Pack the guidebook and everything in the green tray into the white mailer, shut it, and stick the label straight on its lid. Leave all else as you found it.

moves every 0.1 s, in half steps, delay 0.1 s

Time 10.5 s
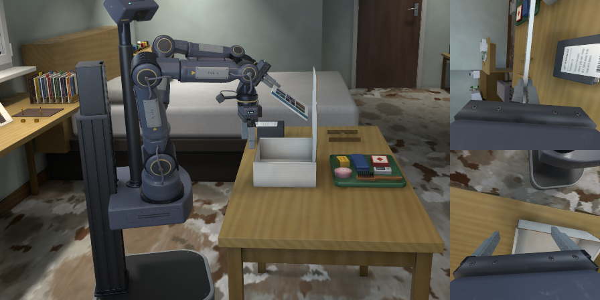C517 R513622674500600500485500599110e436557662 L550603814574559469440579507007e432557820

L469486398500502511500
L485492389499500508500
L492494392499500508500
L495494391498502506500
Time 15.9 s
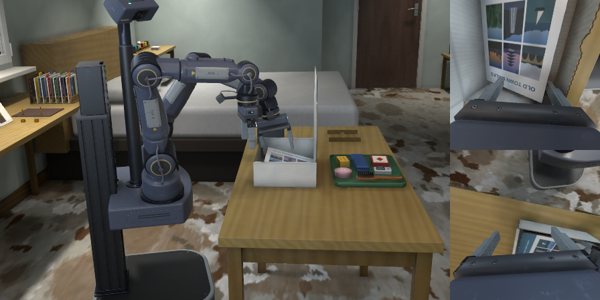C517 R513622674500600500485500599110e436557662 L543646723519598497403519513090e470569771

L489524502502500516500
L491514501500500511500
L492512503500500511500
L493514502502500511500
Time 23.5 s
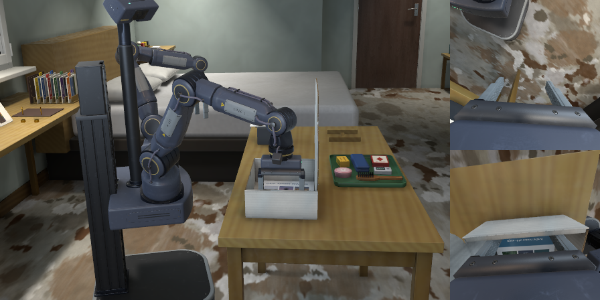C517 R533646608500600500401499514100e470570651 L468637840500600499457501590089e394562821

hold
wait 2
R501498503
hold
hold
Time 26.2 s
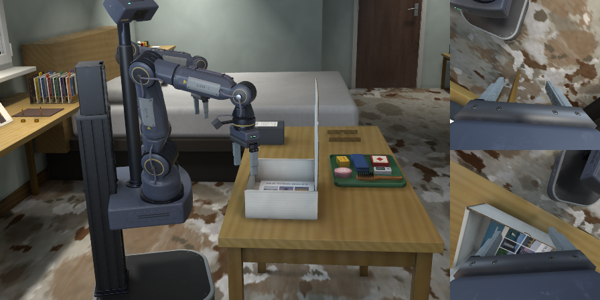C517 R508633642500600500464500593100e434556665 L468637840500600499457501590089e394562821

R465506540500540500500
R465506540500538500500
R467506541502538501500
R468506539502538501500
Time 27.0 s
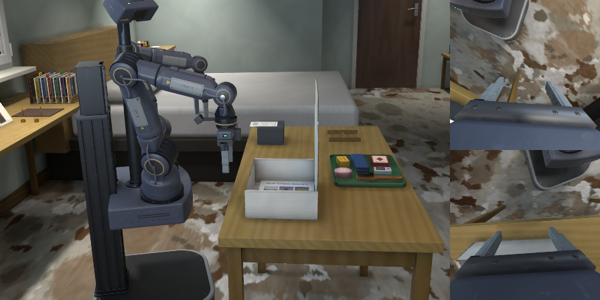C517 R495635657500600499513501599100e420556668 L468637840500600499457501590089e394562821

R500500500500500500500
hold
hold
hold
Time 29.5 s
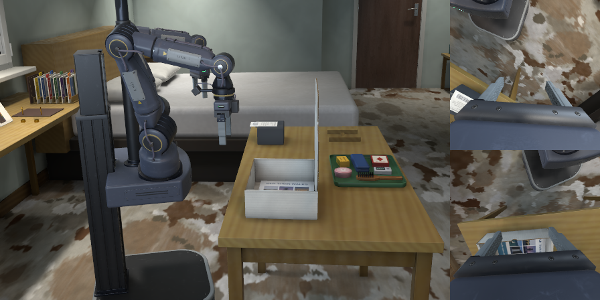C517 R495610657500600500515500599100e420532668 L468611840500600499457501590089e393538821

R500460500e500458500 L498460499e500460500
R500460500e501458498 L498458499e500458500
R498456499e500458500 L500456500e500458500
R498458499e500458500 L500458500e500458500
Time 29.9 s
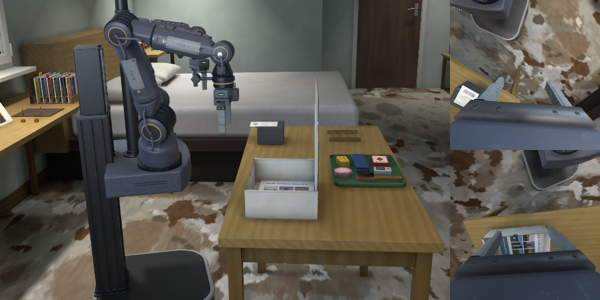C517 R495603657500600500515500599100e420525668 L468604840500600499457501590089e393531821

R500458500e500458500 L500460500e500458500
R500458500e501458498 L498458499e500458500
R500458500e500458500 L498458499e500458500
R498462499e502456501 L498460499e500456500
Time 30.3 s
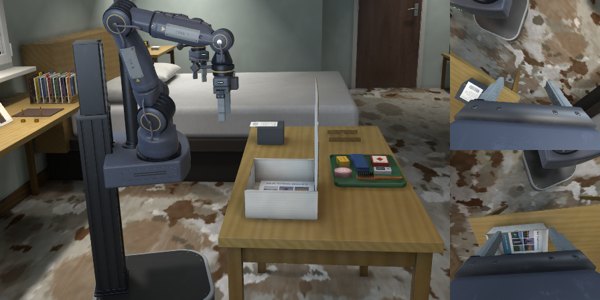C517 R495593657500600500515500599100e420514668 L468594840500600499457501590089e393520821

R498470499e504456500 L500470500e503456499
R500480500e503470499 L500480500e503470499
hold
hold
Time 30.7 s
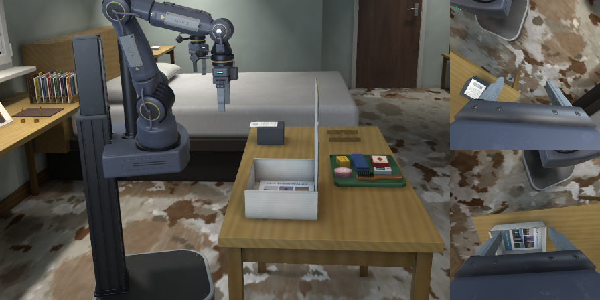C517 R495587657500600500515500599100e420508668 L468588840500600499457501590089e393514821

hold
hold
hold
hold
B502501495
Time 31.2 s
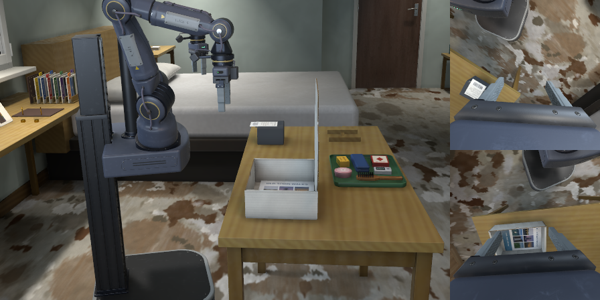C517 R495587657500600500515500599100e420508668 L468588840500600499457501590089e393514821

B504502486
B508503476
B511503465
B514504456
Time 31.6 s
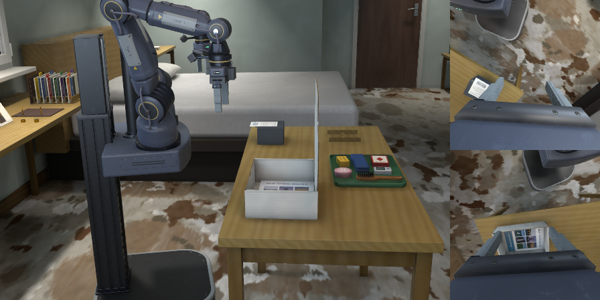C517 R492587654500600500522500598100e418508670 L477588838500600499463501593089e402514824

B517505448
B520506441
B522507433
B524507427
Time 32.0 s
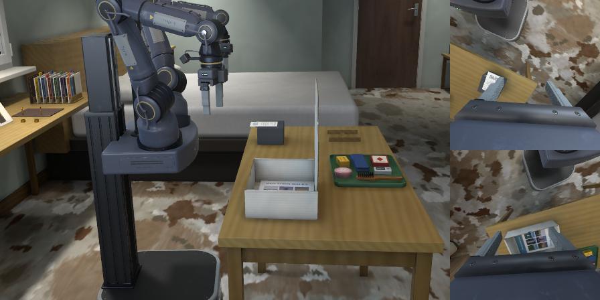C517 R486587646500600500535500593100e415508672 L497588831500600499476501597089e417514828

B526507422
B527507419
B526507420
B527507416
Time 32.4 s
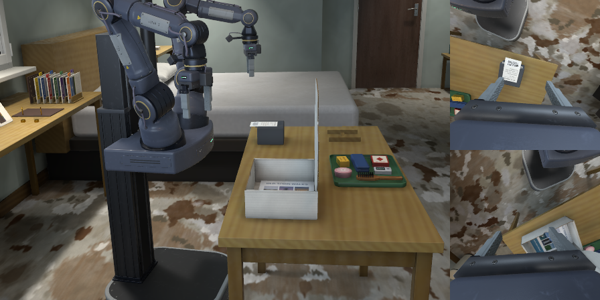C517 R473587637500600500556500583100e411508678 L527588814500600499499501600089e447514829

B527507418
B527507419
B525507425
B523507428
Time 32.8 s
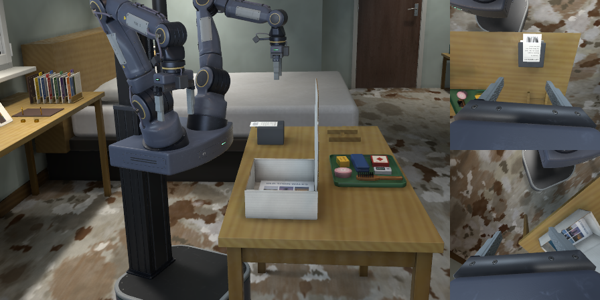C517 R456587630500600500576500565100e406508686 L555588786500600499526501597089e486514820

B521507433
B519506440
B517505448
B514504457
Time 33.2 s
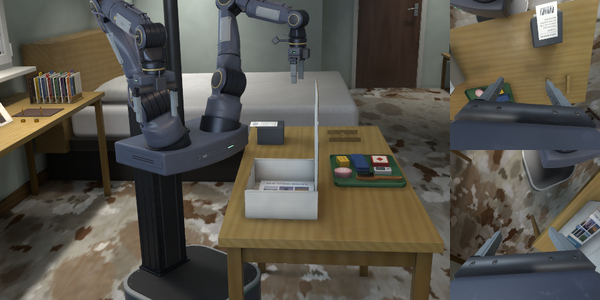C517 R445587628500600500585500552100e405508691 L568588767500600499541501591089e503514812

B511503467
B508502477
B504502487
hold
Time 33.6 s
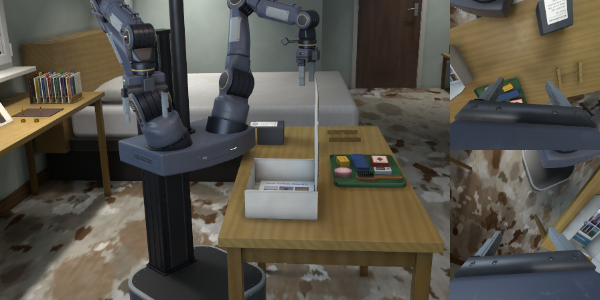C517 R439587627500600500590500544100e405508695 L573588754500600500549501587089e515514805

hold
R497498501
hold
hold
hold
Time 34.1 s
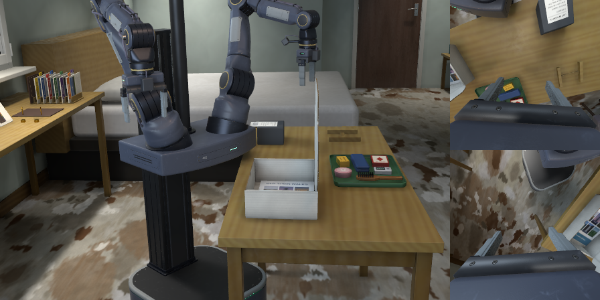C517 R439587627500600500590500544100e405508695 L574588754500600499549501587089e516514804

L511514483500510500474
L525532463500522500500
L537546448500530500500
L542550441500534500500
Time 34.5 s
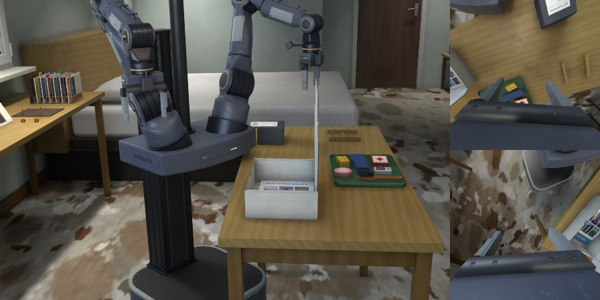C517 R439587627500600500590500544100e405508695 L578594748499600500561501579076e522510795

L543552437501536498500
L544552436499538497500
L546552436498538499500
L545552438498536499500
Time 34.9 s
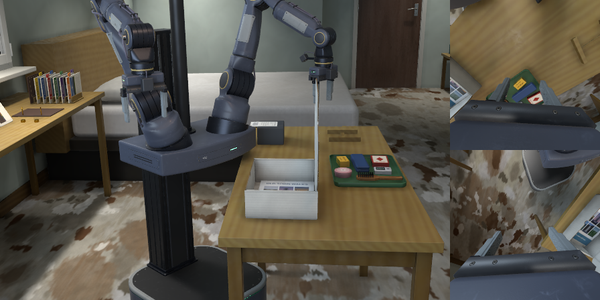C517 R439587627500600500590500544100e405508695 L588606734499600500580501560063e533508773

L543554437498536499500
L543554437499536497500
L543552437499536497500
L543550437500536500500
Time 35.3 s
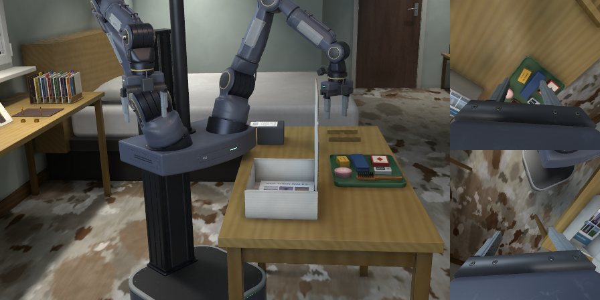C517 R439587627500600500590500544100e405508695 L597617721500600500593500537063e545512755

L543552437500538500500
L543552437498538499500
L543552439498536499500
L543552439499536497500
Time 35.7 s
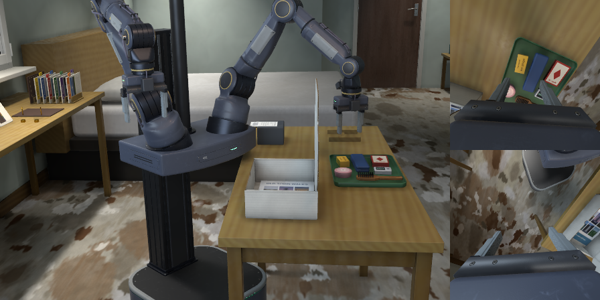C517 R439587627500600500590500544100e405508695 L607629707499600500599501510063e556522742

L535544449499530497500
L525530463498522499500
L514514482498512499500
L504504495
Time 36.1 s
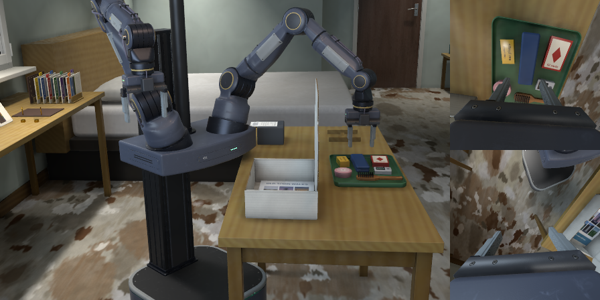C517 R439587627500600500590500544100e405508695 L613636699499600500600501493063e562529736

L500498500
hold
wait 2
L499496502
hold
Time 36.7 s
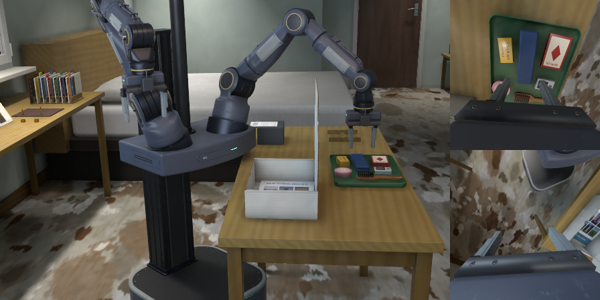C517 R439587627500600500590500544100e405508695 L613636698500600500600500493063e563530736

hold
L500498500
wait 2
L499530504
L499560504502500501500
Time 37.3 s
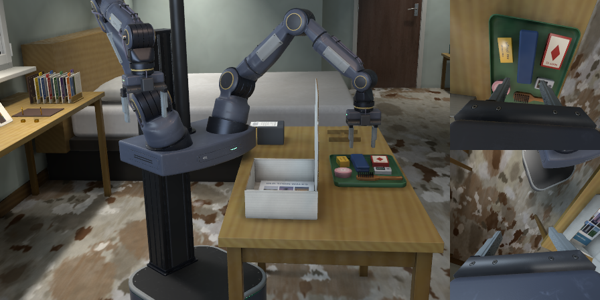C517 R439587627500600500590500544100e405508695 L613636698500600499600500493063e563531735

L499570504
L501560503
L499550502
L499540502498500499497
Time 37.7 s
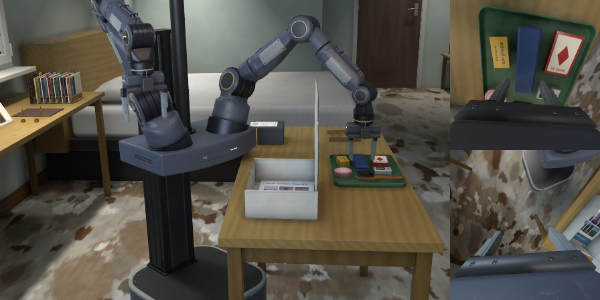C517 R439587627500600500590500544100e405508695 L613649699499600501600501493063e567537732

L497524501
L497510501
hold
L500498500501500498497
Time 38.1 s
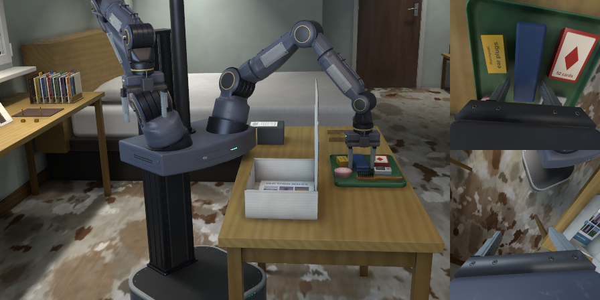C517 R439587627500600500590500544100e405508695 L613655699500600500600500493060e569540731

hold
L499500502500500500497
hold
L499498502500500500497
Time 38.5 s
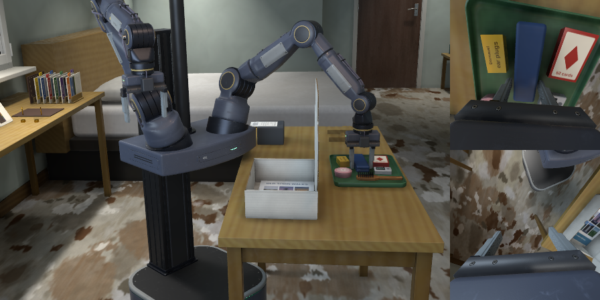C517 R439587627500600500590500544100e405508695 L613655699500600500600500493054e569540731

hold
L499498502500500500497
hold
L498498499500500500497
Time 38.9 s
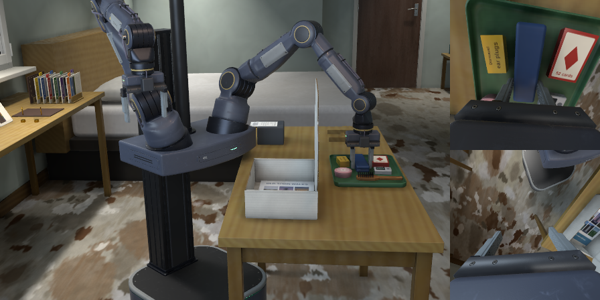C517 R439587627500600500590500544100e405508695 L613655699500600500600500493048e569540731

L498498499
L499494502500500500497
L499464502
L499430502
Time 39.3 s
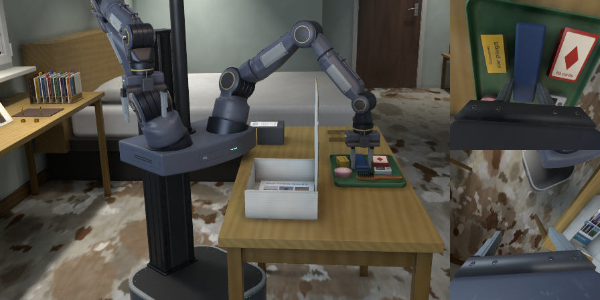C517 R439587627500600500590500544100e405508695 L613654699500600501600500493046e568538731

L497404501
L490394505e458444525
L464404516500502500500
L435430530
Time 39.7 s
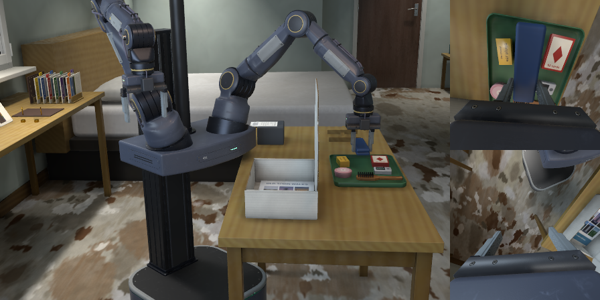C517 R439587627500600500590500544100e405508695 L612634699500600500600500493046e560526738

L412460539
L401486541
L391498537502502501500
L387500531
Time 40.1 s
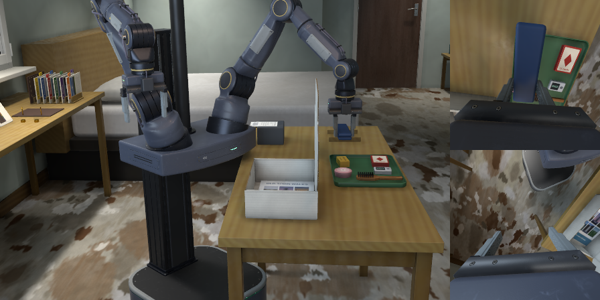C517 R439587627500600500590500544100e405508695 L593627707500600500600500492046e548515748

L388498523500502500500
L386498518
L387498504
L391500483499502502500
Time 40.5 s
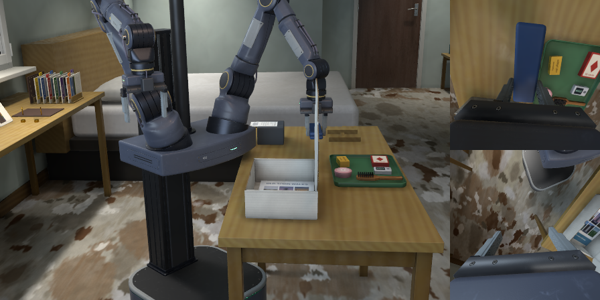C517 R439587627500600500590500544100e405508695 L572627711501600500600499491046e541510753

L402500454
L422498429502502501500
L440498410502502501500
L452500398e482512420
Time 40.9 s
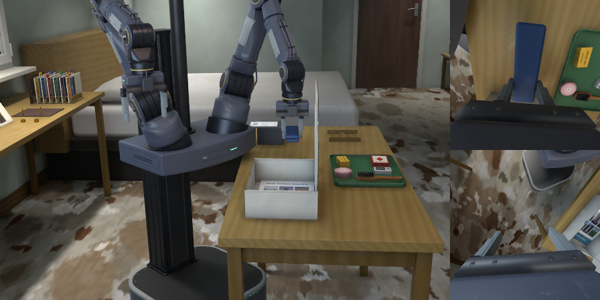C517 R439587627500600500590500544100e405508695 L550627700501600501599500489046e534509746

L460500392e480518417
L461498391e480522419
L463498396497502501500
L461498395
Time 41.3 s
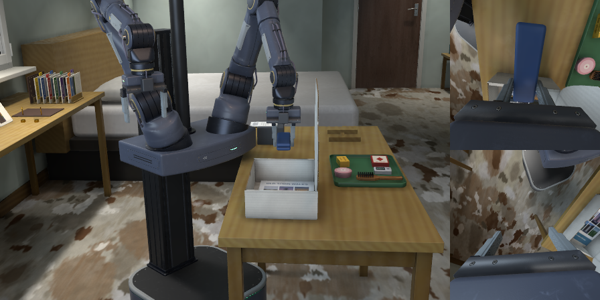C517 R439587627500600500590500544100e405508695 L542627680500600501599500489046e530512732

L461498395498502499500
L461498395500502500500
L461500395
L461500395
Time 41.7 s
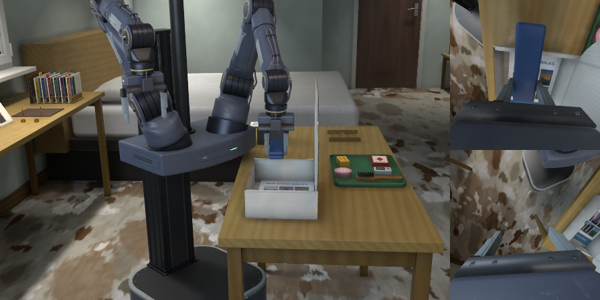C517 R439587627500600500590500544100e405508695 L534627657500600501599500487046e526519717

L459498394498502499500
L463498396
L463506396
L468520406497502501500
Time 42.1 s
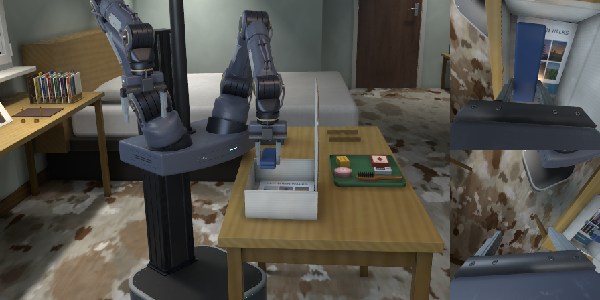C517 R438587627500600500590500544100e405508695 L526627634500600501599500486046e521531702

L478550436
L491578469
L498588493
L500584500
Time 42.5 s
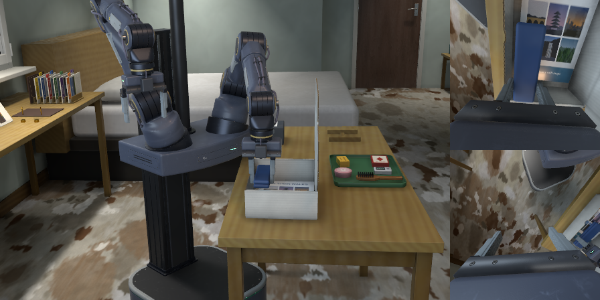C517 R438587627500600500590500544100e405508695 L521638619500600501599500486046e518546690

L499564502
L501544503
L501520503
hold
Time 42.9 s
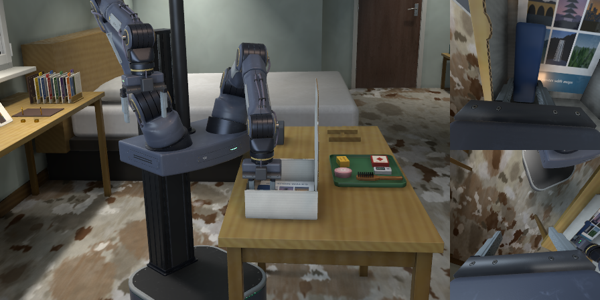C517 R438587627500600500590500544100e405508695 L521652619500600500599500486046e518554687

hold
L501498503500500500509
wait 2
L499498502
hold
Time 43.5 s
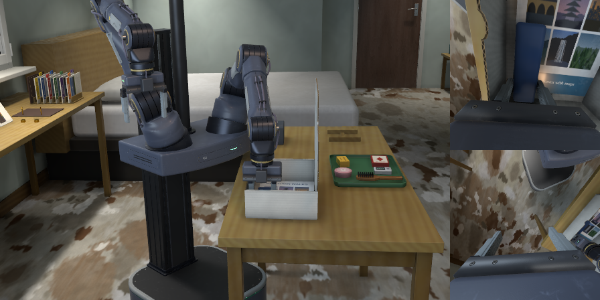C517 R438587627500600500590500544100e405508695 L521654619500600500599500486055e518554686

hold
L499492502
L501464503
L501432503
L500404504
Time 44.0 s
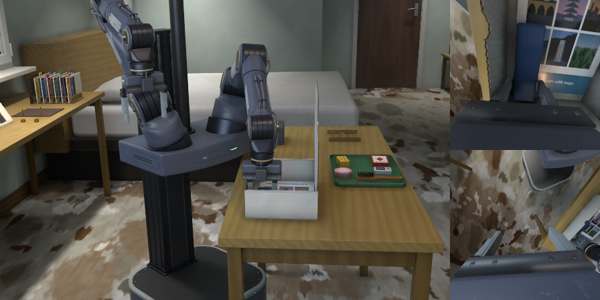C517 R439587627500600500590500544100e405508695 L521649619500600500599500486055e518550688

L502396511500498500497
L513408539500490500500e497430542
L526438572500482500500
L534470595500476500500
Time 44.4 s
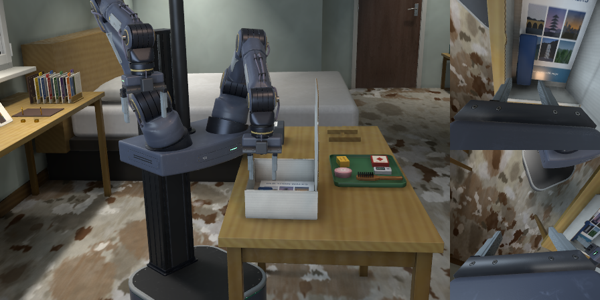C517 R438587627500600500590500544100e405508695 L523630624500600500600500490055e519535698

L538490607502474501500
L539498609503472499500
L540498612501472498500
L538498611500474500500
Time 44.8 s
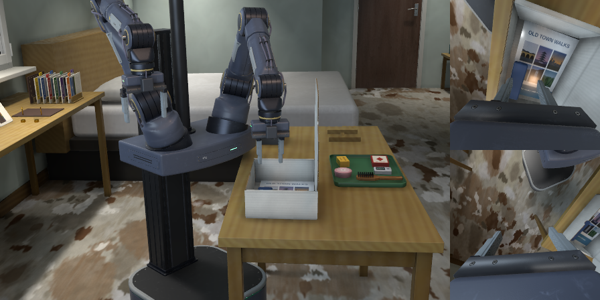C517 R439587627500600500590500544100e405508695 L530627643500600500600500507052e521525708

L540498612502474501500
L541500610502472501500
L539500609500472500500
L538498607500474500500
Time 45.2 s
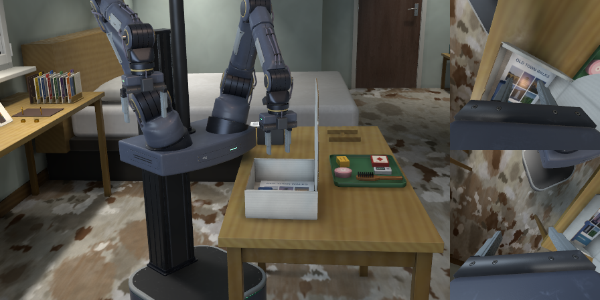C517 R439587627500600500590500544100e405508695 L539627669500600500596500530052e526514726

L537498609502472501500
L537498609503472499500
L541500610501472498500
L548500604500472500500
